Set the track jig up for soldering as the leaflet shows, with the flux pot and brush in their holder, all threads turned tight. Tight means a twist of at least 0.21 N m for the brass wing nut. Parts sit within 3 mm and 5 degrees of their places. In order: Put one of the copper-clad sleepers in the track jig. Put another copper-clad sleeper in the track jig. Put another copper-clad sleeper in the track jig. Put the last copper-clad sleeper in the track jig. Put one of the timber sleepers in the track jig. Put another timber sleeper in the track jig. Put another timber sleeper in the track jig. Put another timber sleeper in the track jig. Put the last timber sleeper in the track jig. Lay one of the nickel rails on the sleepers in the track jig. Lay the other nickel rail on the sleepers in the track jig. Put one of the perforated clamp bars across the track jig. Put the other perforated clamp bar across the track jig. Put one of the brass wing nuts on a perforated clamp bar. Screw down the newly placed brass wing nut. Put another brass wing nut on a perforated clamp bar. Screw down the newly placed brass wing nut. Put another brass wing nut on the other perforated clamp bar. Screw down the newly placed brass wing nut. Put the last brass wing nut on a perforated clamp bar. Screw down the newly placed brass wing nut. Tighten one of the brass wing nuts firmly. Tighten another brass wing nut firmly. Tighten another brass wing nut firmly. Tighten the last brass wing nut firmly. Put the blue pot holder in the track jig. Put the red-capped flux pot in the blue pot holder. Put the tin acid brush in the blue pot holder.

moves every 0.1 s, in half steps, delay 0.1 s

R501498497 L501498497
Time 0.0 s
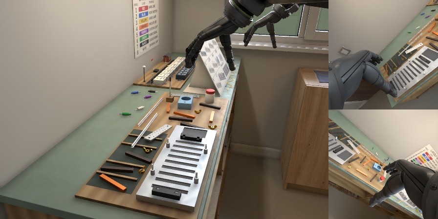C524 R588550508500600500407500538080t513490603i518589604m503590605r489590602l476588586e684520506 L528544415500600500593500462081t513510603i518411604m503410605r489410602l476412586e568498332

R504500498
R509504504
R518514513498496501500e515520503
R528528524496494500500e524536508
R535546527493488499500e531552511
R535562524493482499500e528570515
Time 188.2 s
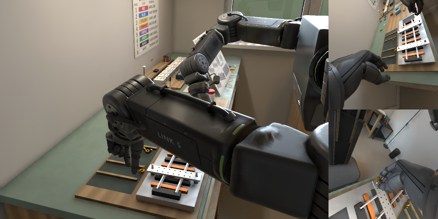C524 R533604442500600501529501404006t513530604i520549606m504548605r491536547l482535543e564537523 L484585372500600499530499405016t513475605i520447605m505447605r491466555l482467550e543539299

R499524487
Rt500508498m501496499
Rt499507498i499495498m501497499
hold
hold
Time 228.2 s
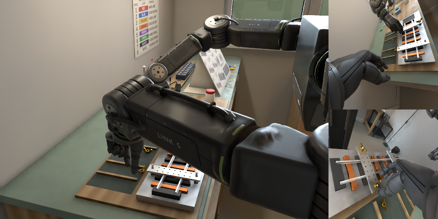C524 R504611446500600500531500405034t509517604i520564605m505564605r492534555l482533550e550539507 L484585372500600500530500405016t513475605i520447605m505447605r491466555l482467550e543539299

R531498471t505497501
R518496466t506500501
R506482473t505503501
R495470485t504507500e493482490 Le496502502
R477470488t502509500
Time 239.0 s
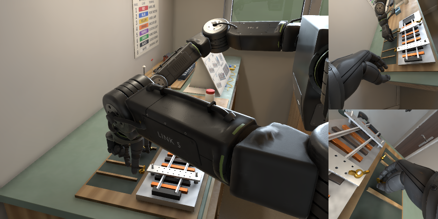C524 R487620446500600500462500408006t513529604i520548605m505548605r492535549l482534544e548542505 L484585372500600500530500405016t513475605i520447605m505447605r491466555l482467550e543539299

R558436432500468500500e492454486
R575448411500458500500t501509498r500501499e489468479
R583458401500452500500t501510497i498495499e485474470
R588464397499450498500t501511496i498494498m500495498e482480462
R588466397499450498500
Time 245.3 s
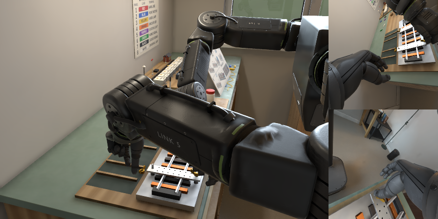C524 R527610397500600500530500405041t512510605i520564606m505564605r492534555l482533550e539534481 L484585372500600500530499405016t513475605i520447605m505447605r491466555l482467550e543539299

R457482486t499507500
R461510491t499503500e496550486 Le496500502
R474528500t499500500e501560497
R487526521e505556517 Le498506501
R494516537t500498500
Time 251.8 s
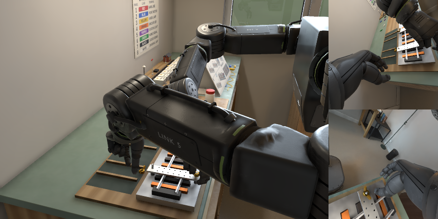C524 R521607394500600500530500405036t513515605i520564606m505564605r492534555l482533550e539542481 L484585372500600500530500405016t513475605i520447605m505447605r491466555l482467550e543540299

R500530509
R494522522
R495510535
R504502540
R518502536500498500500
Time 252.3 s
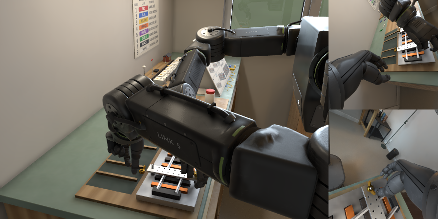C524 R520611396500600500530500405034t512517604i520564606m505564605r492534555l482533550e539545482 L484585372500600500530500405016t513475605i520447605m505447605r491466555l482467550e543540299

R530500529t501496500e507490527
R539500514t502495501
R542498497
R535498480t505497501
R523498468t506500500
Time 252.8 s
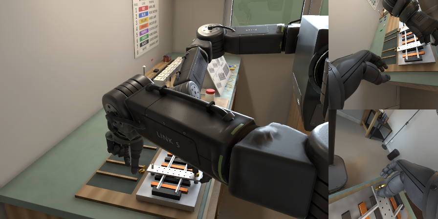C524 R524611401500600500531500405038t509513605i520564606m505564605r492534555l482533550e540543487 L484585372500600500530499405016t513475605i520447605m505447605r491466555l482467550e543539299

R513490468
R504474479t505505499
R487468486t503507499
R466474486t500508499
R458498488t498506500e494512472
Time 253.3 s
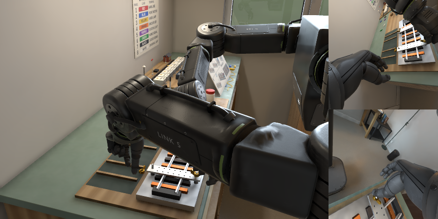C524 R526608396500600500531500405040t517512604i520564606m505564605r492534555l482533550e539542484 L484585372500600500530500405016t513475605i520447605m505447605r491466555l482467550e543539299

R466520493t497501500
R480528509
R489522529
R501510543
R519502544
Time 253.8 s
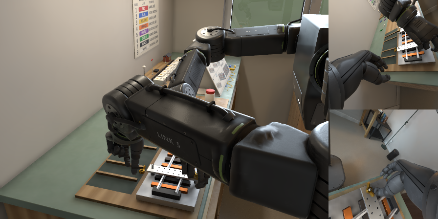C524 R520611395501600500531500405036t514515604i520564606m505564605r492534555l482533550e539545481 L484585372500600500530500405016t513475605i520447605m505447605r491466555l482467550e543538299

R534500533t500496501
R545500513t501494501e503486516
R545498489
R534498468t504497501
R519490463t505500501
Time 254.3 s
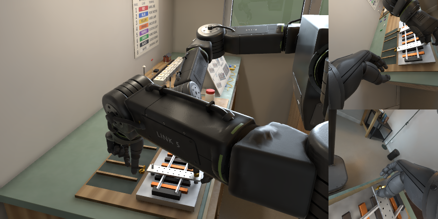C524 R525612400500600500531500405039t509512604i520564606m505564605r492534555l482533550e540543487 L484585372500600500530499405016t513475605i520447605m505447605r491466555l482467550e543539299

R506474473t506503501
R488468483t505507500
R465474485t502509499
R458496488t500509499
R467520495t498503500
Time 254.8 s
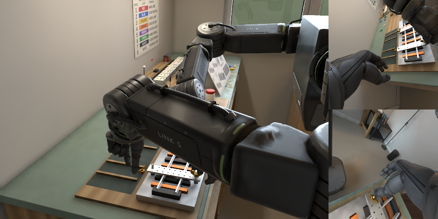C524 R525608395500600500531500405038t516513605i520564606m505564605r492534555l482533550e539542483 L484585372500600500530500405016t513475605i520447605m505447605r491466555l482467550e543539299

R481528511t497500500e500520496
R489522529
R500510541
R518502542
R536500532t500496500
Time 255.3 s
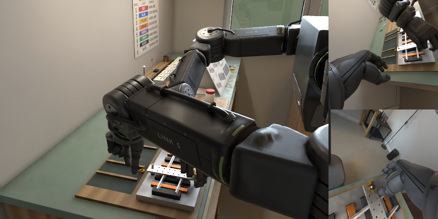C524 R520611397500600500531500405033t512518604i520564606m505564605r492534555l482533550e539545483 L484585372500600500530500405016t513475605i520447605m505447605r491466555l482467550e543539299

R547500512
R545498489t503495501
R534498468t505497501e493492475
R519490463t506500501e491488469 Le498500501
R506474473t506503500
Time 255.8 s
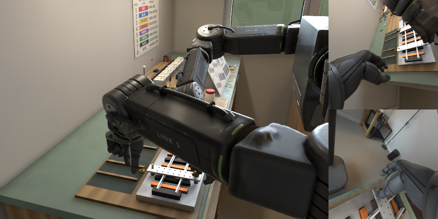C524 R526612400500600500531500405040t509511605i520564606m505564605r492534555l482533550e540544486 L484585372500600500530499405016t513475605i520447605m505447605r491466555l482467550e543539299

R488468483t504507500
R465474485t502509499
R458496488t499508499
R467520495t498502500
R482528508t497500500
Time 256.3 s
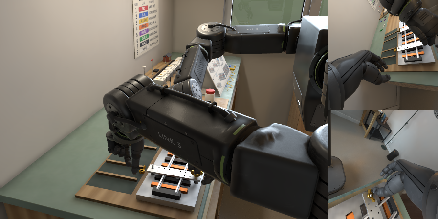C524 R523608394500600500531500405036t516515604i520564606m505564605r492534555l482533550e539543482 L484585372500600500530500405016t513475605i520447605m505447605r491466555l482467550e543539299

R489522524t498499500
R499510538
R511502541e508494534
R524500535
R536500524t500494501
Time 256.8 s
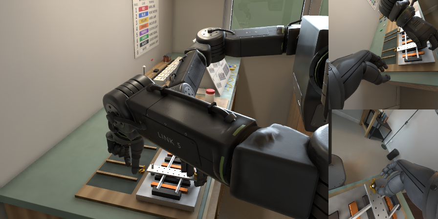C524 R520611398500600500531500405032t512519604i520564606m505564605r492534555l482533550e540546484 L484585372500600500530500405016t513475605i520447605m505447605r491466555l482467550e543539299

R541500504t502494501
R541500484t504495501
R532490478
R516474482t506501500
R492466482t505504500
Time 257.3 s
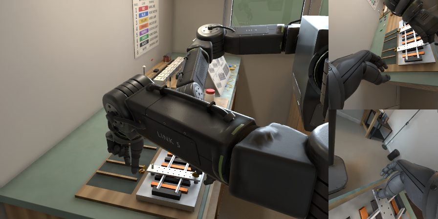C524 R526612399500600500531500405042t510509605i520564606m505564605r492534555l482533550e540543486 L484585372500600500530499405016t513475605i520447605m505447605r491466555l482467550e543539299

R467474473t503507500e492496466
R457488471t501506500 Le496500502
R469496479t499503500
Rt498501500
R497496499
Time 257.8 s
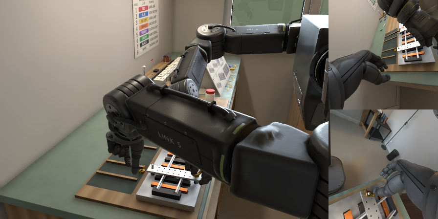C524 R522608394501600500531500405037t515514605i520564606m505564605r492534555l482533550e539543481 L484585372500600500530499405016t513475605i520447605m505447605r491466555l482467550e543539299

hold
hold
hold
Lt500504501i500495502m500503498
Lt500514502i499483503m499512488
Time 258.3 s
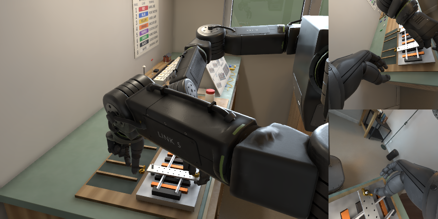C524 R521607394500600500531500405036t513515605i520564606m505564605r492534555l482533550e539543481 L484585372500600500530500405016t513475605i520447605m505447605r491466555l482467550e543539299

Lt500526500i498472500m499515474
Lt500530498i495472497m500512465
Lt500523497i495481496m501505472
Li495491497m501500485
Lm501500494
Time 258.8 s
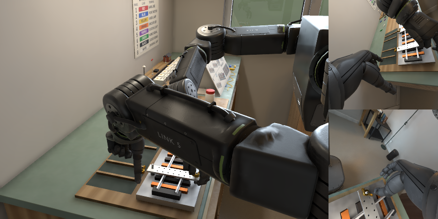C524 R521607394500600500531500405036t513515605i520564606m505564605r492534555l482533550e539543481 L484585372500600500530500405055t512506605i515414605m505464569r491466555l482467550e543539299

hold
hold
R503480507500502500500 L503504516500494500500t500494501i500502500
R503462518500504500500 L503510532500484500500t500488501i500507501
R506446550500514500500e512454554 L502518556500474500500t500485501i500512501
R511442585500524500500e527444588 L502526575500464500500t500487500i500509499
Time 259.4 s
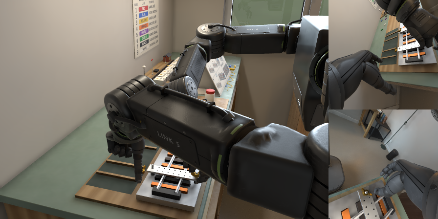C524 R521605395500600500530500405036t513515605i520564606m505564605r492534555l482533550e539542482 L484586374500600500533499406052t513505604i513417606m506464563r491466555l482467550e542539299

R512448623500534500500e547436619 L501532589499458503500t500488500
R515456650500540500500e568442638 L501534598499454503500t500486500i500506499
R516464663500544500500e589450645 L500534600501452502500t500487500i500511500
R518468667500546500500e604458640 L500534600501452502500t500490500i500513500
R520470668501546497500e618468632 L500536600502452504500t500491500i500512500
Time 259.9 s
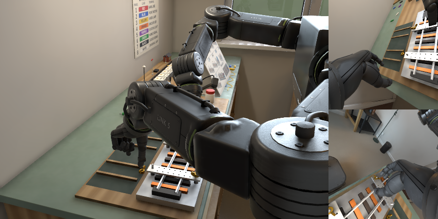C524 R522595419499600500507500400036t513515605i520564606m505564605r492534555l482533550e549529506 L483592391501600499559498419024t513484605i513432605m506464563r491466555l482467550e532542307

R518470669501546497500e628480619 L500540600502452504500t500493500i500512500
R518470669501546497500e638490608 L502552600502452504500t500497499i500504499m500500499
R519472670502546499500e645498594 L502566595501454502500t500501500i500501500m499500500
R519472670502546499500e647508578 L501576574501462502500t500501500i500501500
R517472669502546499500e647510563 L502576549501474502500t501496499i501505499m500500499l500500499
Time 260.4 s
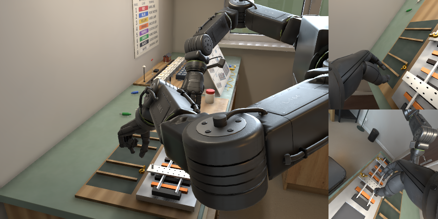C524 R525589450500600499478499403036t513515605i520564606m505564605r492534555l482533550e576525531 L483600409501600499581499441008t513475604i513445605m506464562r491466555l482467550e518549324

R518470669501546497500e642518547 L502562525t500499500i500501500m501500500l500501500
R518470667501546497500e635524535 L502544510t500499500i500501500m500499500
R518470669501546497500e623528523 L503526501t500496499i500504499m500500499r500500499l500500499
R517472669502546499500e608526512 Lt500501500i500499500m499500500r500501500l500499500
R518478667502546499500 Lt500497499i500503499
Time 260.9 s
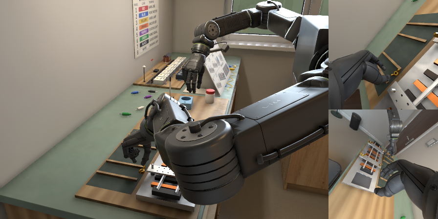C524 R528583488500600499444499417036t513515605i520564606m505564605r492534555l482533550e606529541 L482614418500600499588499453005t513473604i513448605m505463562r491466555l482467550e514555333

R516484659502544499500 L502500499t500501501i500498501m500500501r500500501l500500501
R514502633502538499500 Lt500499500i500500501
R511520602502528499500 Lt500495499i500504499m500500499r500500498l500500499
R507528562504518498500 Lt500501500i499500500m500500501r500500499l501500500
R503526532 Lr500500501
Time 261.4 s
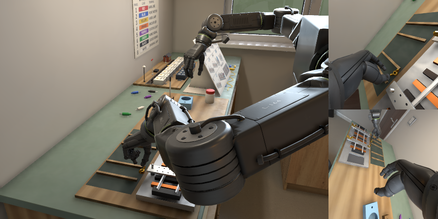C524 R531581518499600499423499436036t513515605i520564606m505564605r492534555l482533550e621534541 L483614418500600499588499453003t513471604i513449605m505463562r492466555l482467550e514556333

R503516512 Li500497501m500500501r500500501
hold
R502502499
R501500497500500500500
hold
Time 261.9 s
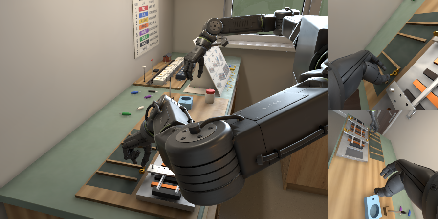C524 R531585523500600500421500439036t513515605i520564606m505564605r492534555l482533550e622535541 L483614418500600499588499453005t513473604i513448605m505464563r492466556l483467550e514556333

hold
hold
hold
R500498496 L500500496
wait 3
L501498497
hold
hold
L504506498
L504514498
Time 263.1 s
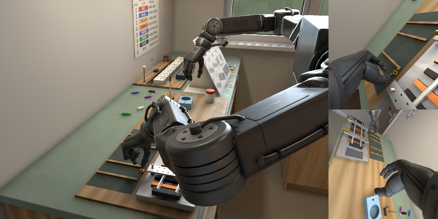C524 R531585522500600500421500439036t513515605i520564606m505564605r492534555l482533550e622535541 L482615417500600499588499453005t513473604i513448605m505464563r492466556l483467550e515556332

L504526498
L504530498
L504528498
L502520499
hold
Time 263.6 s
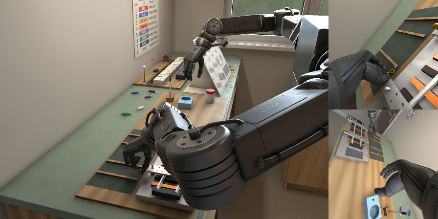C524 R531585522500600500421500439036t513515605i520564606m505564605r492534555l482533550e622535541 L483619417500600499588499453005t513473604i513448605m505464563r492466556l483467550e515558333

L501504497
hold
Lt500499500i500502500
Lt500496500i500504500
Li500505500
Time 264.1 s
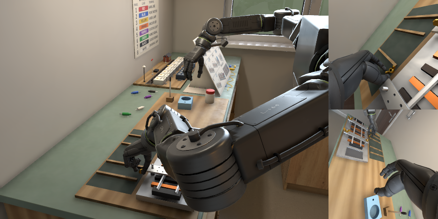C524 R531585522500600500421500439036t513515605i520564606m505564605r492534555l482533550e622535541 L483621417500600499588499453004t513473604i513449605m505464563r492466556l483467550e515559333

Li500505500
Lt500497500i501505500
Li501505500
Lt500497500i501504499
Lt500501500i500502499
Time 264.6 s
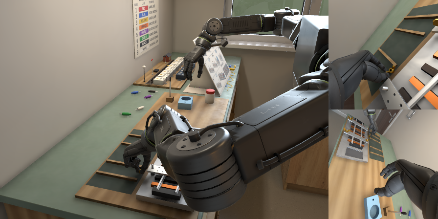C524 R531585522500600500421500439036t513515605i520564606m505564605r492534555l482533550e622535541 L483621417500600499588499453000t513469604i514455606m505464563r492466556l483467550e515559333

Lt500496499i500505498m500500499r500500499l500500499
Lt501491497i501509497m500500497r500500497l500500498
hold
Lm500500497l501500498
Lm500500497r500500498l501500498
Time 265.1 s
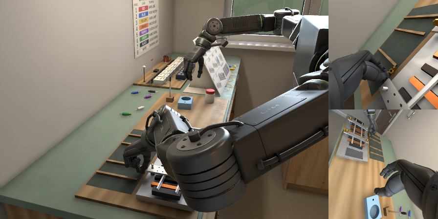C524 R531585522500600500421500439036t513515605i520564606m505564605r492534555l482533550e622535541 L483621417500600499588499453000t513468604i514457605m505463560r492466553l482467548e515559333

Lr500500498
Lm500500497r500500498l500500498
hold
Lm500500497r500500498l500500498
L502496499
L502492499
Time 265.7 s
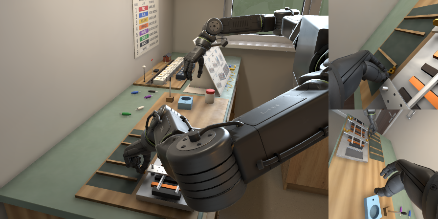C524 R531585522500600500421500439036t513515605i520564606m505564605r492534555l482533550e622535541 L483621417500600499588499453000t513468604i514457605m505463556r492467550l482467545e515559333

L501486497m500499498r500499498l500499499
L498482496
L494482496
L489484494
L484490494
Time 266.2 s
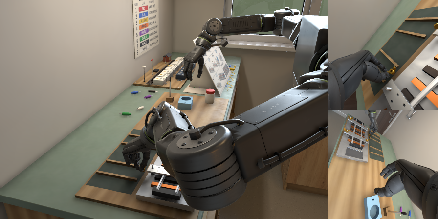C524 R531585522500600500421500439036t513515605i520564606m505564605r492534555l482533550e622535541 L482618417500600499588499453000t513468604i514457605m505462553r492466548l482466544e515558333

L483496492r499499499l500499499
L485506491
L488512492
L493516494
L497514497
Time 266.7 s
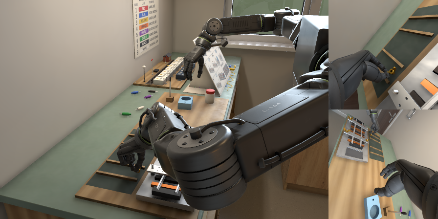C524 R531585522500600500421500439036t513515605i520564606m505564605r492534555l482533550e622535541 L479619416500600499588499453000t513468604i514457605m505462553r491465547l482465543e515558332

L499510498
L500506500
L502504499t501496499i501504499
Lt500501500i500501500
Li500499500
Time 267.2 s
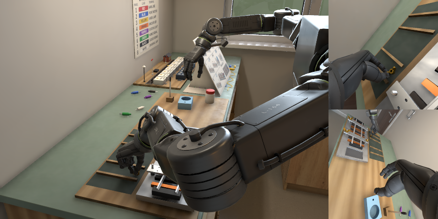C524 R531585522500600500421500439036t513515605i520564606m505564605r492534555l482533550e622535541 L478621416500600499588499453000t513468604i514456606m505462553r491465547l482465543e515559333

Lt500502500i500499500
Lt500502500i499497500
Lt500502500i499494501
Lt500506500i498486500m500501504r500501503l500501502
Li498486500m500500505l501502503
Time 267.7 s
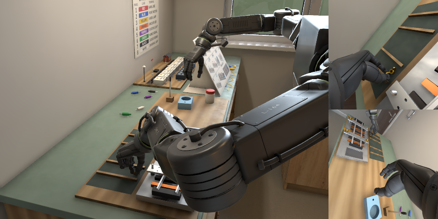C524 R531585522500600500421500439036t513515605i520564606m505564605r492534555l482533550e622535541 L478621416500600499588499453001t512472604i514455606m505462553r491465547l482465543e515559333

Lt500502500i499492499m500501504r500501506l501502505
Lt500499500i500499499m500502504l500500503
L501494497m500501503l500500503
L501486497m500501503r500500502
L501476497i500501500m500500502l501501502
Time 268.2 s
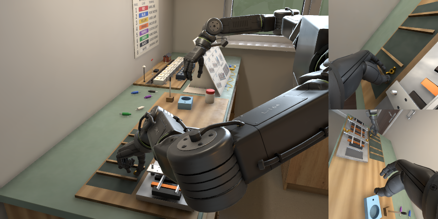C524 R531585522500600500421500439036t513515605i520564606m505564605r492534555l482533550e622535541 L479621416500600499588499453007t512475604i513446605m505465559r491466553l482467548e515559333

L502468499r500500502l500500501
L502470499m500499501l500500501
L502480499
Lm500499501
L501496497
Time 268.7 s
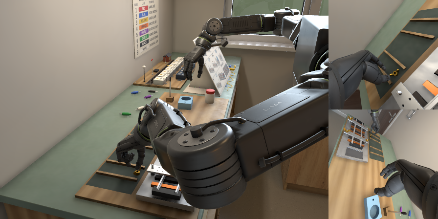C524 R531585522500600500421500439036t513515605i520564606m505564605r492534555l482533550e622535541 L479615416500600499588500453007t512475605i513447605m505464562r491466556l482467550e515557332

hold
hold
L502486499
L503472501
L504456500500502500500
L504448500
